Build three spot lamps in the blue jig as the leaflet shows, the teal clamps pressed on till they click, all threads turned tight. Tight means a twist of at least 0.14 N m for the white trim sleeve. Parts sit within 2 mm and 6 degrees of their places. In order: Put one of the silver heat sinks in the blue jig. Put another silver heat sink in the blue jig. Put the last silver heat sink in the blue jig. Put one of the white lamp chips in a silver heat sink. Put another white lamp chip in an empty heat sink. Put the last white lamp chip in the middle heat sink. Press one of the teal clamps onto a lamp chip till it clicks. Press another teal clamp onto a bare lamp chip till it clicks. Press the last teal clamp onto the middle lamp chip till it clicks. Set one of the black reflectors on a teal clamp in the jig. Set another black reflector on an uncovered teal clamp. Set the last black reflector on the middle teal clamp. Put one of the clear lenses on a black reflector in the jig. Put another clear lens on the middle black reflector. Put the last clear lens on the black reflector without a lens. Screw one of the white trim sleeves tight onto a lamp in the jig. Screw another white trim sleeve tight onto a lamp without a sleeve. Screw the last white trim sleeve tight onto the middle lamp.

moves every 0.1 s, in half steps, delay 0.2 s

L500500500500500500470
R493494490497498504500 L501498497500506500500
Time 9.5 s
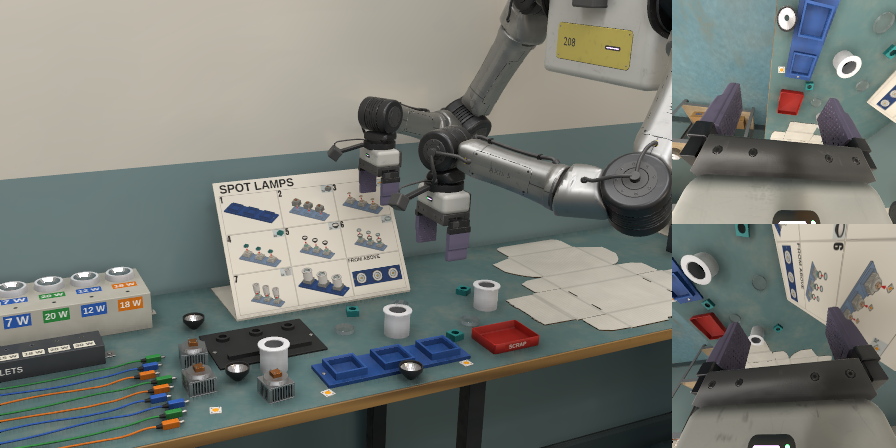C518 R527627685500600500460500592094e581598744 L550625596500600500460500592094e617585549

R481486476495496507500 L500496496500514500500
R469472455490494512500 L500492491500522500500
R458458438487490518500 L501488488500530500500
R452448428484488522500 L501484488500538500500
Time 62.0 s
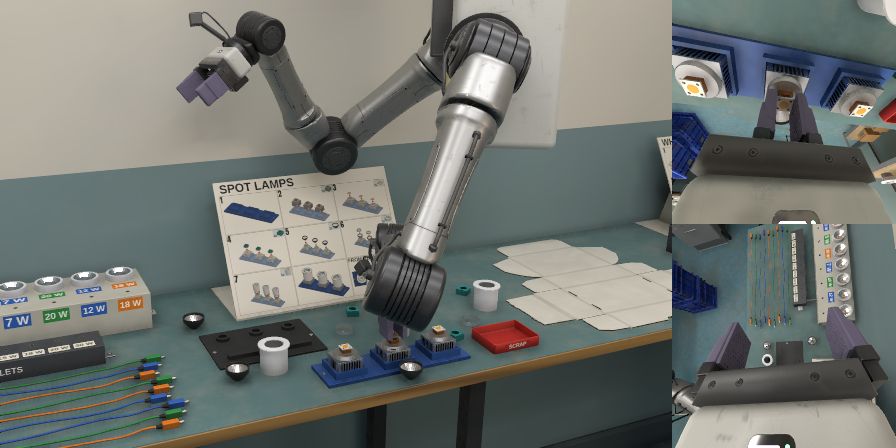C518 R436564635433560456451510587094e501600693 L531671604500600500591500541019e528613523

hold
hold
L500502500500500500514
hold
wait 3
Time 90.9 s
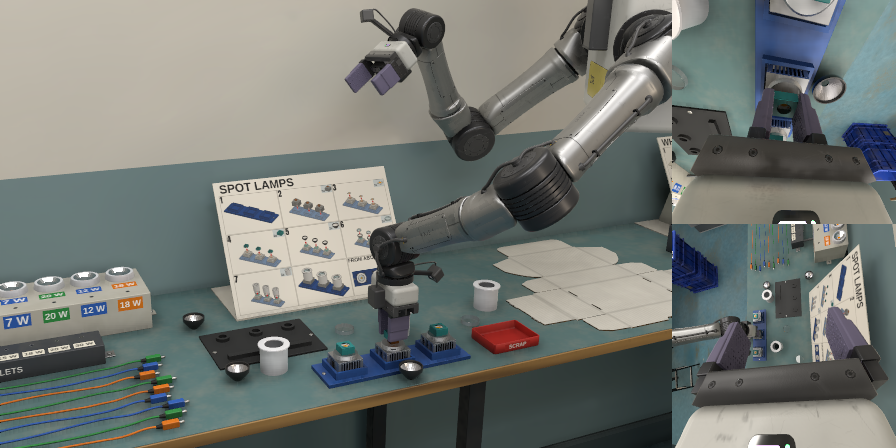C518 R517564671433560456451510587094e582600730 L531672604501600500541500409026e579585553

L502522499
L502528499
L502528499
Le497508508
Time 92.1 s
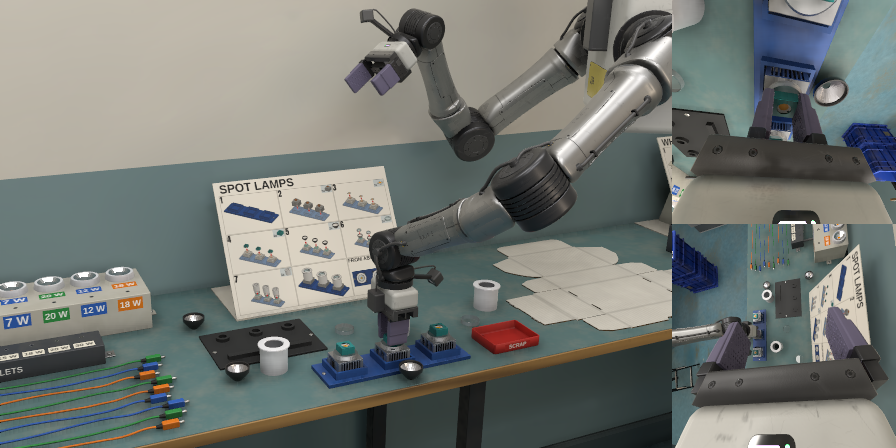C518 R517564671433560456451510587094e582600730 L531673604500600500541500409026e579584553

L500500500
hold
hold
L500496500
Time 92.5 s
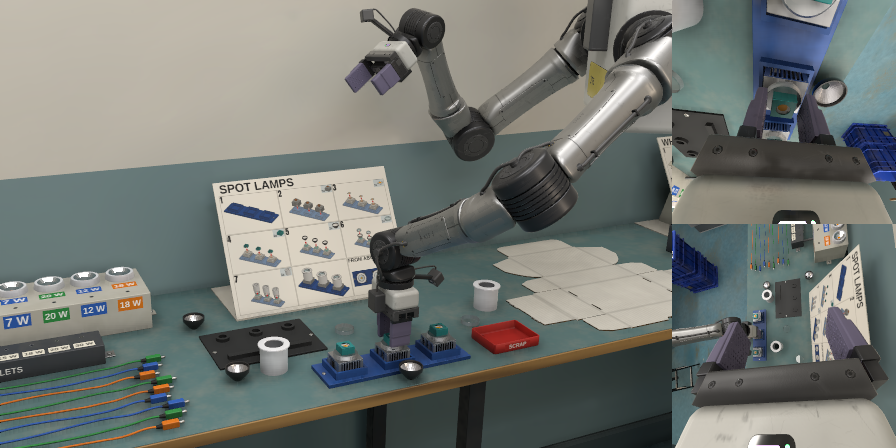C518 R517564671433560456451510587094e582600730 L531673604501600500541500409039e579584553

L503482496500498500500
L504468491500494500520
L504472489500484500500
L504486491500472500500
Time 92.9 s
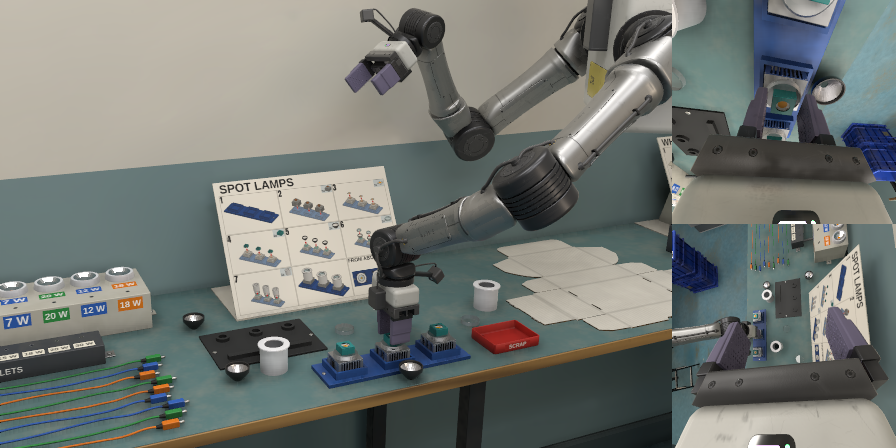C518 R517564671433560456451510587094e582600730 L532670603500600500542500409039e579583551

L505496493500464500500
L505498493500462500500
L504496491500462500500
L504498491500460500500
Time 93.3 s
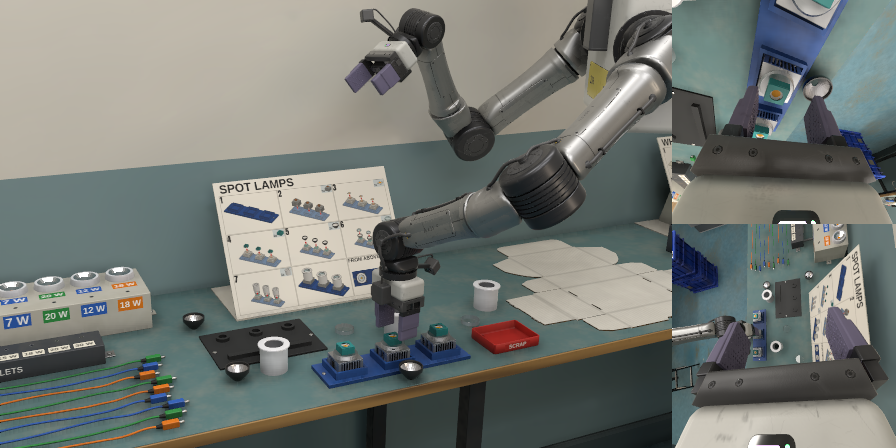C518 R517564671433560456451510587094e582600730 L533668601500600500562500421059e581582549

L506500490500460500500
L508500489500462500500
L507500487500462500500
L505500488500462500500
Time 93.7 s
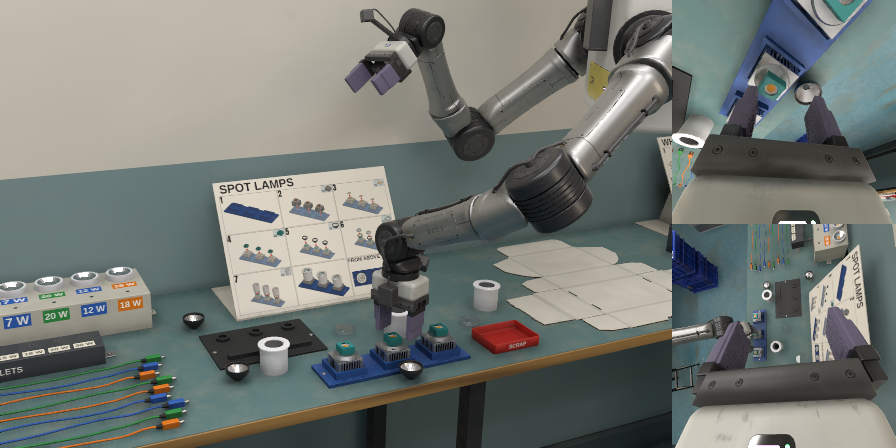C518 R517564671433560456451510587094e582600730 L534667600500600500579500439059e583583547

L505500488500462500500
L508502489500462500500
L505502488500462500500e507498492
L505502488500462500500
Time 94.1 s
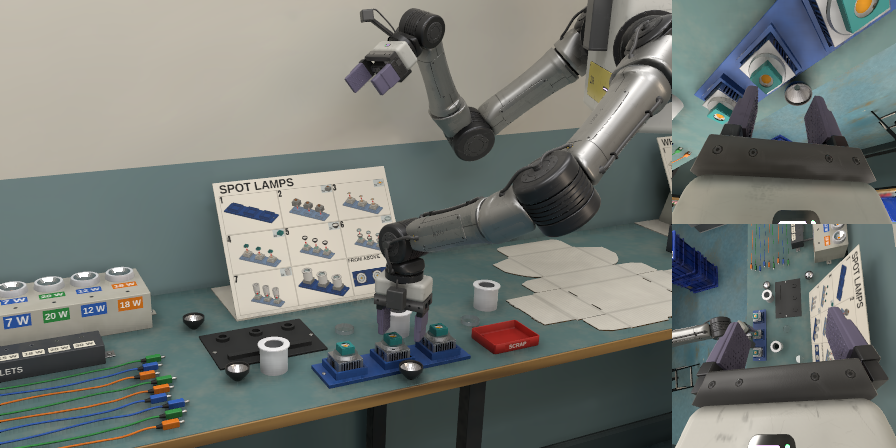C518 R517564671433560456451510587094e582600730 L535667597500600500594500465059e586584545

L504502489500462500500
L506502490500462500500
L507504492500462500500
L505502493500460500500
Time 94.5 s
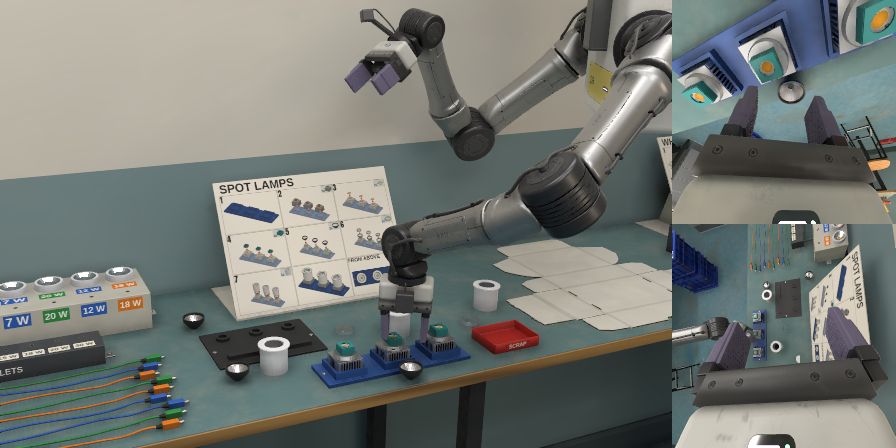C518 R517564671433560456451510587094e582600730 L536668595500600500599500488059e587584544

L505504493499460498500
L504506491499462498500
L503506492500462500500
L504508491500464500500
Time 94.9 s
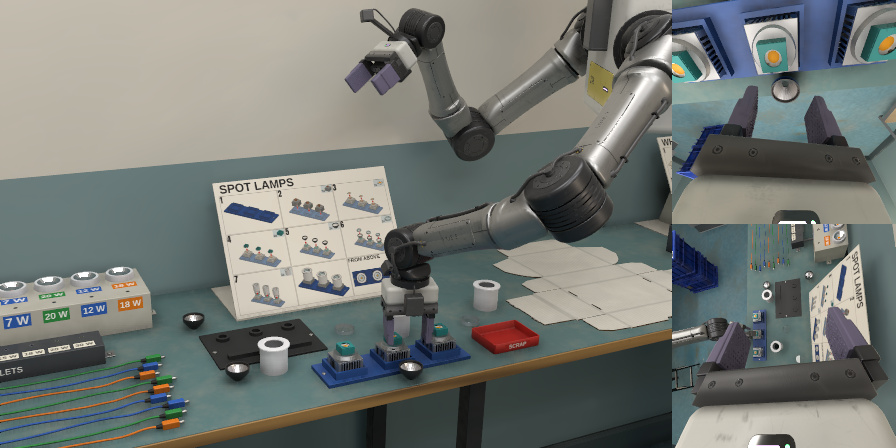C518 R517564671433560456451510587094e582600730 L537668594500600500599500516059e589585543

L508520489500472500500
L508534485498484501500
L505534488500492500500
L504526496
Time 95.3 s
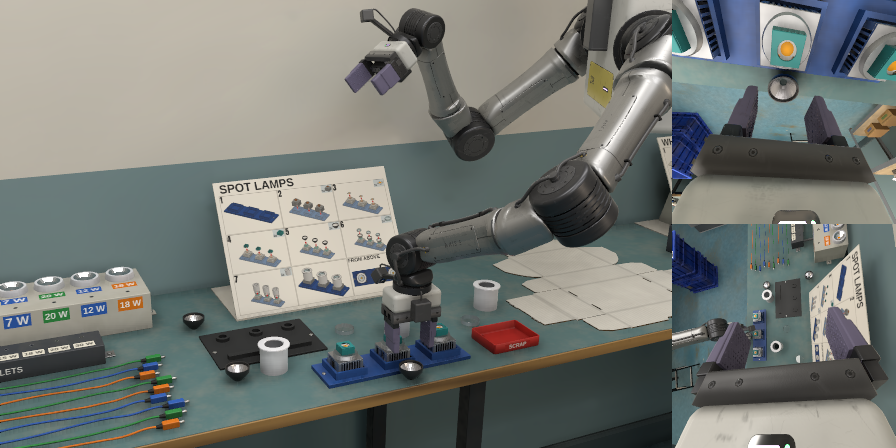C518 R517564671433560456451510587094e582600730 L539672591500600500592500539059e592587543

L500512500
hold
hold
L500500500
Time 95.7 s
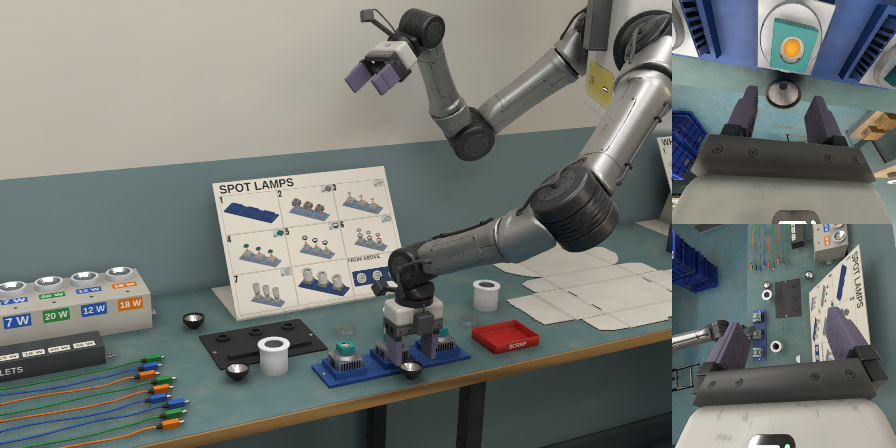C518 R517564671433560456451510587094e582600730 L539676590500600500592500540059e592589543

L500502500
L500514500
L500526500
L500532500
L500526500
L500516500
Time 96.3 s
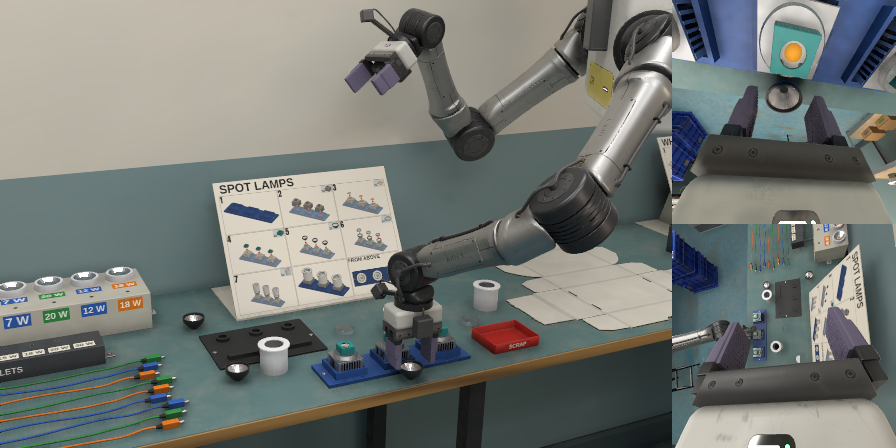C518 R517564671433560456451510587094e582600730 L539678590500600500592500540059e592590545

hold
hold
L499500498498500501482
hold
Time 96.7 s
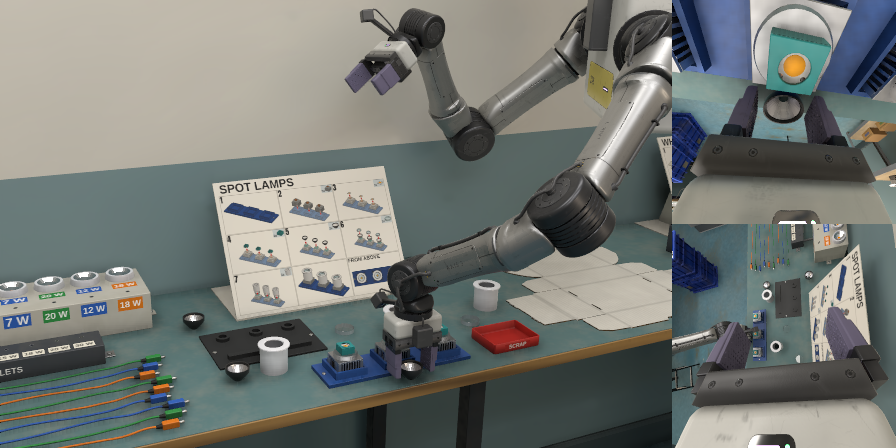C518 R517564671433560456451510587094e582600730 L539682590500600500592500540059e592592546

L500500500
hold
hold
hold
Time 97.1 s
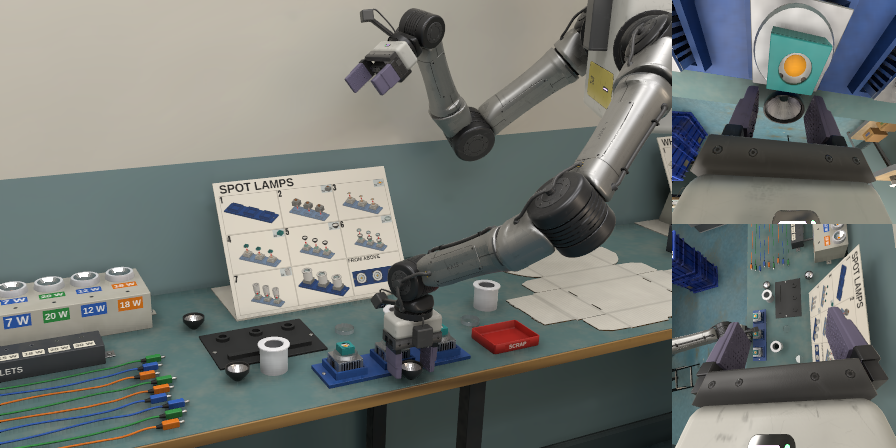C518 R517564671433560456451510587094e582600730 L539682590500600500592500540048e592592546

hold
hold
L500480500500500500495
L501458502
L504434509e498464474
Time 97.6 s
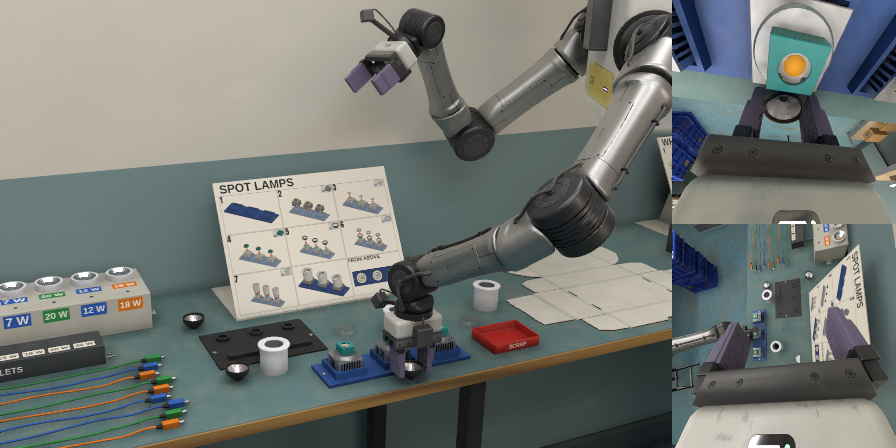C518 R517564671433560456451510587094e582600730 L539682590500600499592500540044e592592546

L513424522
L530432546
L542450566
L552474581
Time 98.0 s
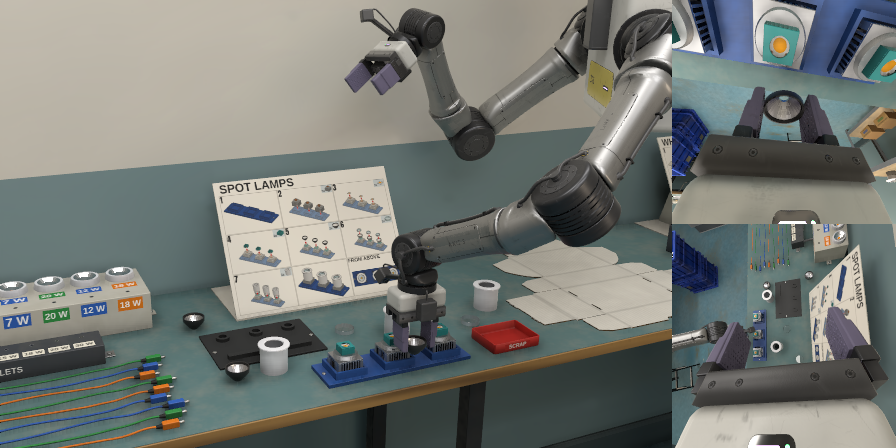C518 R517564671433560456451510587094e582600730 L542667595500600499592501540044e592585541

L550492582
L545502571
L534506554
L520510530
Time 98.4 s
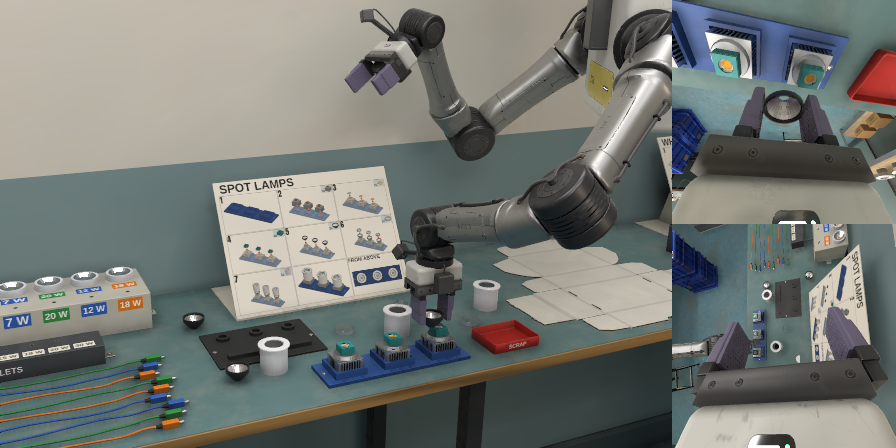C518 R517564671433560456451510587094e582600730 L551664611500600499592500540044e591589545

L509512513
hold
hold
hold
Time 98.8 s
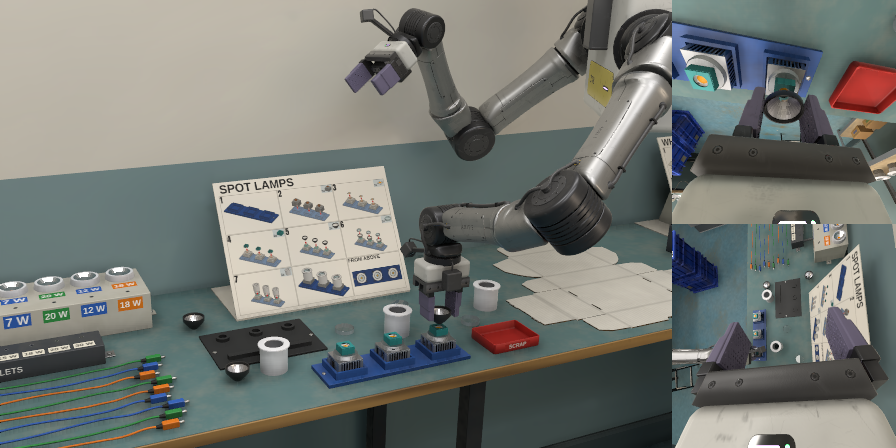C518 R517564671433560456451510587094e582600730 L554665615500600499592500540044e591592547

L500502500
L500506500
L500508500
L500510500
L500510500
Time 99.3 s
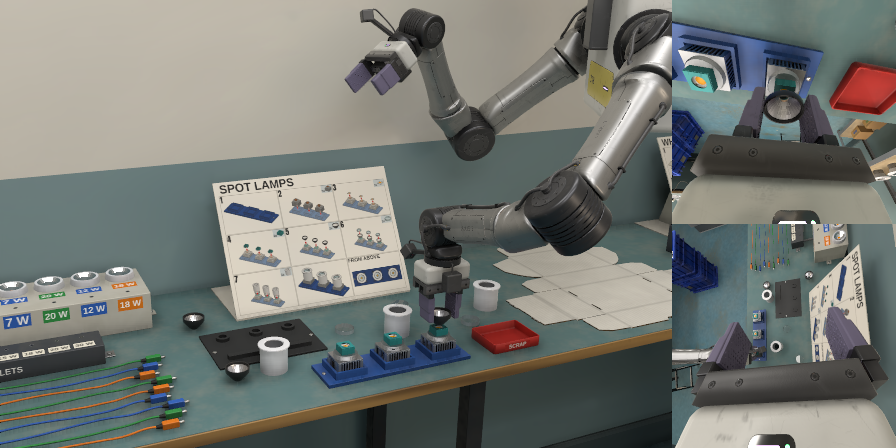C518 R517564671433560456451510587094e582600730 L554666615500600499592500540044e591592548

L500510500
hold
hold
L500502500500500500514
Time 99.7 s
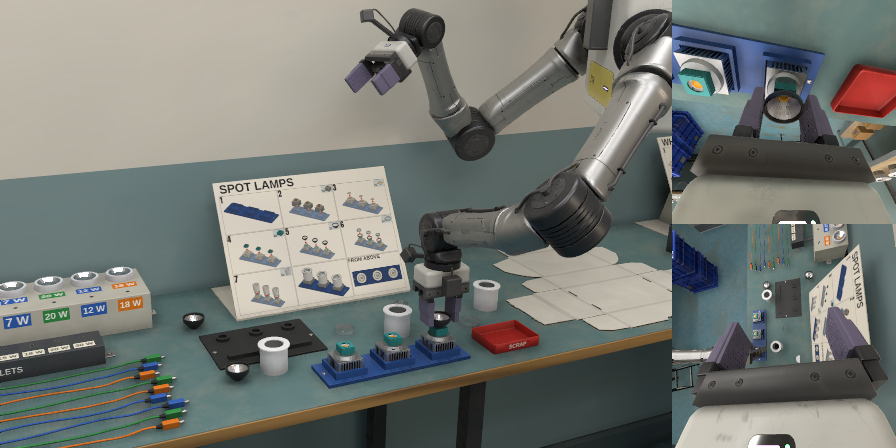C518 R517564671433560456451510587094e582600730 L554668615500600500592500540044e591593548

hold
hold
hold
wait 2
L500496500
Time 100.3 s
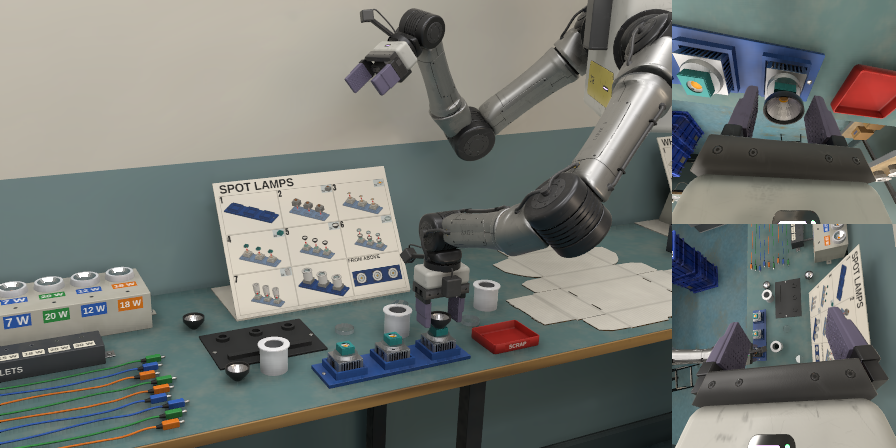C518 R517564671433560456451510587094e582600730 L554668615500600500592500540058e591593548

L500480500
L500462500
L499456498
L499462498
L500478500
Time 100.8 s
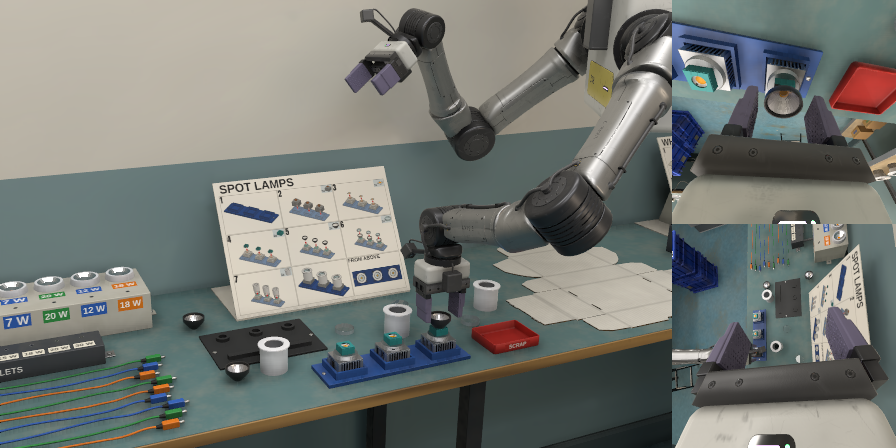C518 R517564671433560456451510587094e582600730 L554664615500600500592500540058e591591547

hold
hold
hold
B501500500
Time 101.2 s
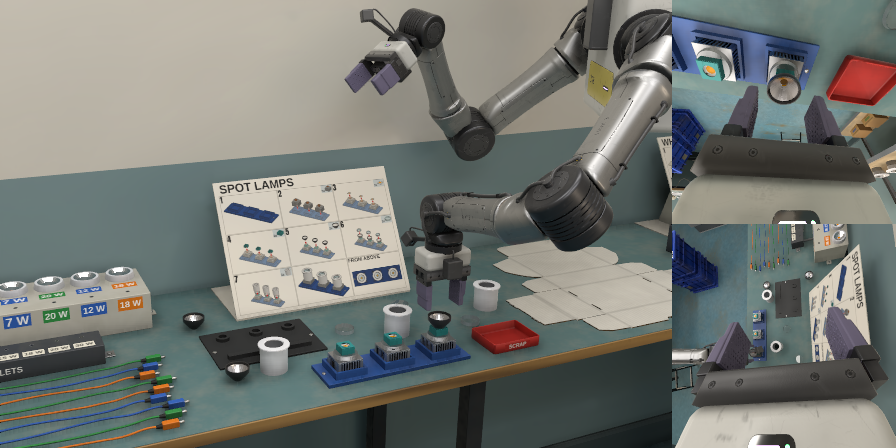C518 R517564671433560456451510587094e582600730 L554659615500600500592500540058e590589546

B504502500
B511506500
B519511500
B527515499
B534519499
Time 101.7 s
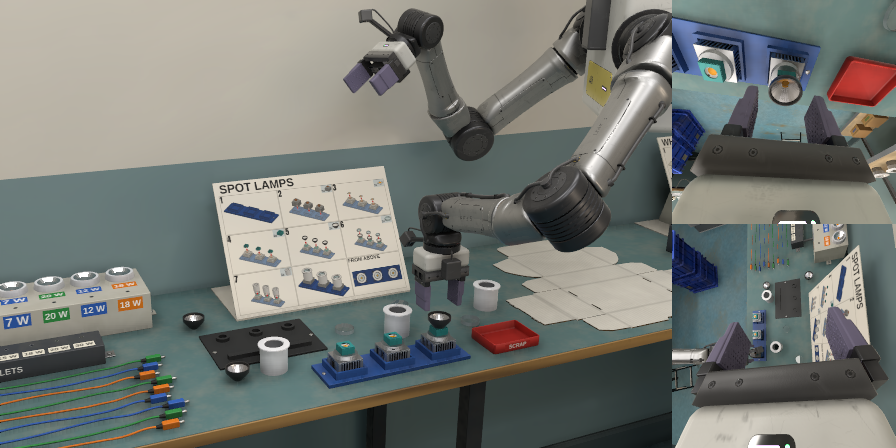C518 R514565670434560456451510587094e578600728 L552660614500600500592500540058e586589544

B541522499
B547526500
B552529499
B557532499
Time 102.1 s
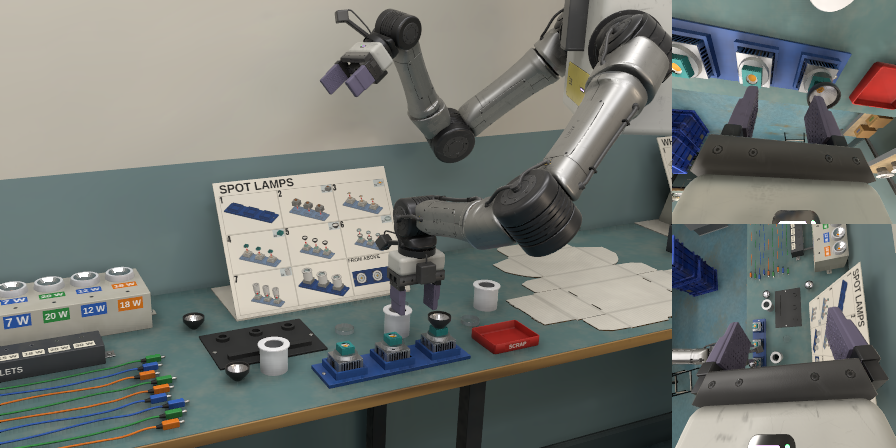C518 R502565664433560456452510587094e567600723 L539660608500600500592500540058e575589539

B561534499
B563536499
B565536499
B565536499
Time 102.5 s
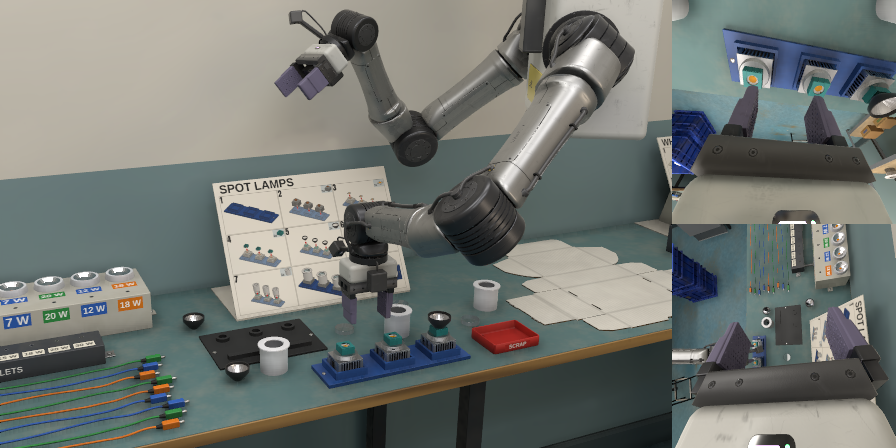C518 R478564654433560456452510587094e543600712 L515660598500600500592500540058e551589528

B565537499
B564536499
B562535499
B558533499
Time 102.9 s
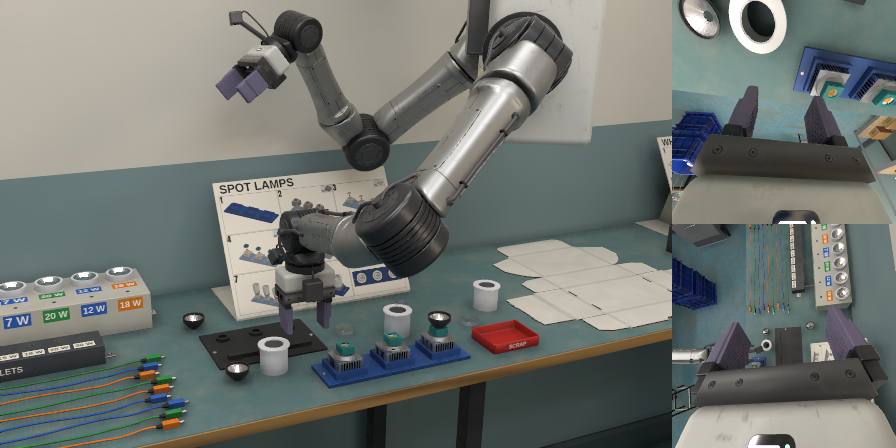C518 R450564642433560456452510587094e516600700 L487659586500600500592500539058e523589516

B554531499
B549527499
B543524499
B536521499
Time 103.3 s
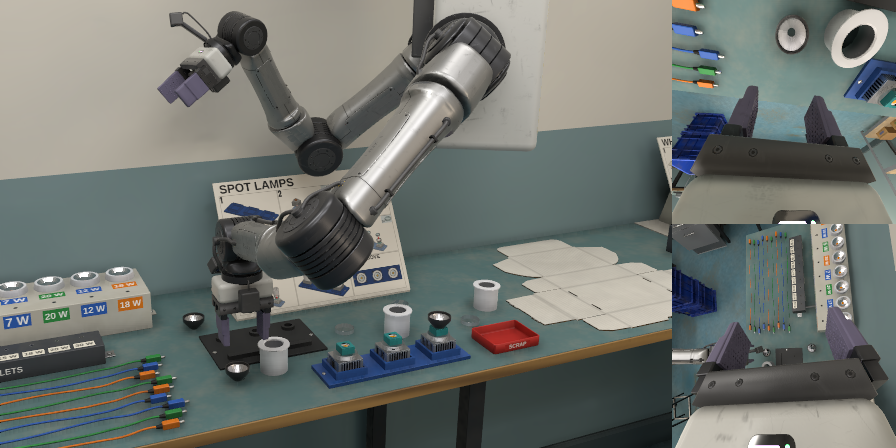C518 R424564631433560456452510587094e490600689 L461659574500600499592500539058e497589505

B529517499
B522512500
B514508500
B506504500
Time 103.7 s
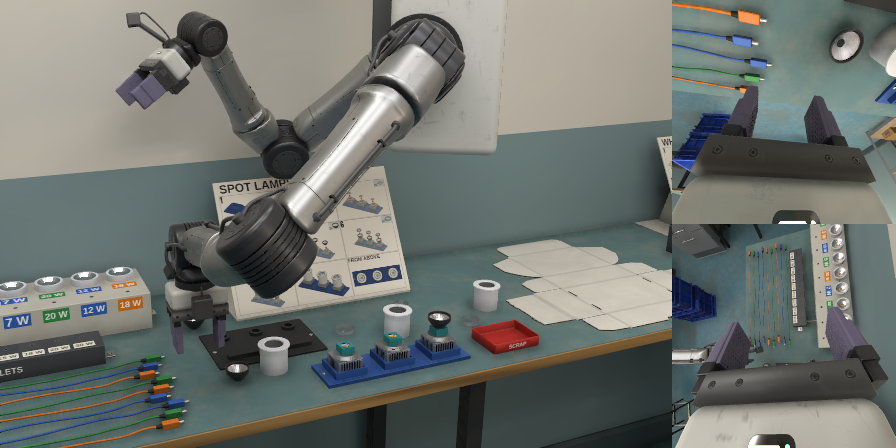C518 R407564623433560457452510587094e472600681 L443659566500600499592500539058e478589497

hold
hold
hold
hold
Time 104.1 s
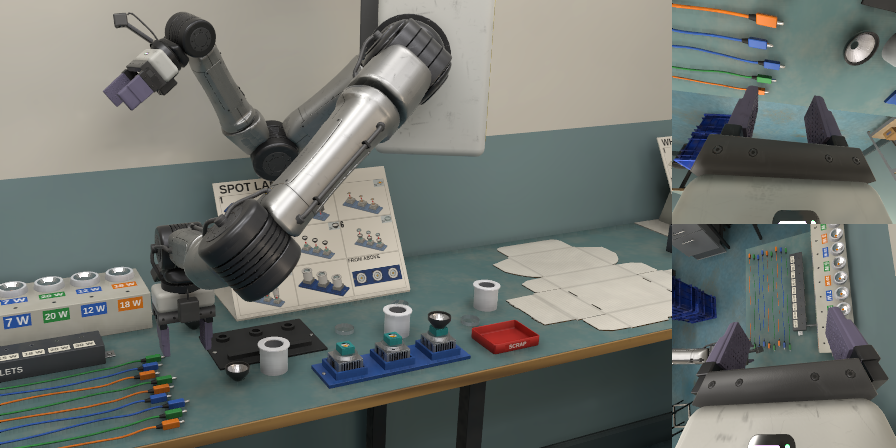C518 R404564622433560457452510587094e470600680 L441659565500600499592500539058e476589496

L498502519
L495506543
L490512574
L487518589
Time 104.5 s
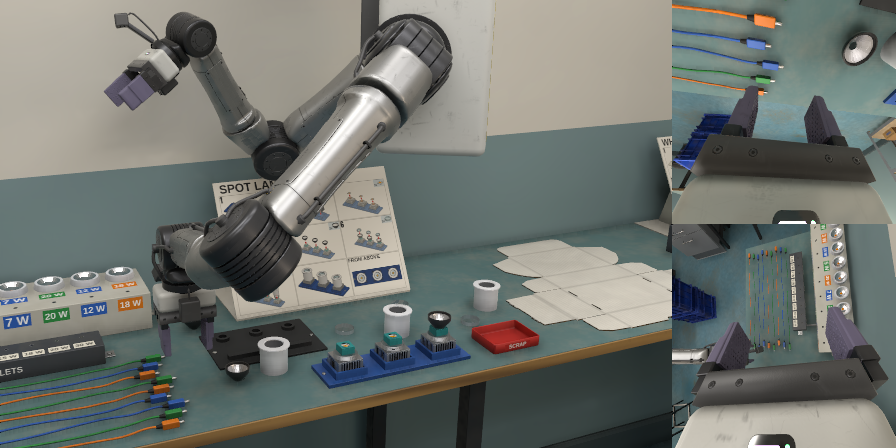C518 R404564622433560457452510587094e470600680 L441660568500600500592500539058e475591499

L488520600
L487520603
L486520606500498500500
L486520606
